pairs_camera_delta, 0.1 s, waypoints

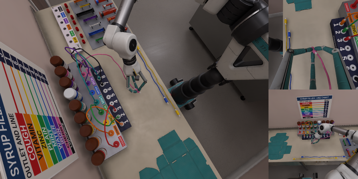R 17 0 713, 17 62 77, -97 -4 26, 9, tips 0 -8 198, 11 5 199, -11 4 200. Base. Camera 784, 7 -26 -96

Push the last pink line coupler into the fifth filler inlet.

position x=-72 y=-1 z=-14 rotation rx=+4.7 ry=-42.2 rz=-7.1 grip=-9 thumb thumb_x=+0 thumb_y=+8 thumb_z=-3 index index_x=-18 index_y=-7 index_z=-7 middle middle_x=+21 middle_y=-8 middle_z=-9 | base forward=+0 left=+0 turn_left=+0.0
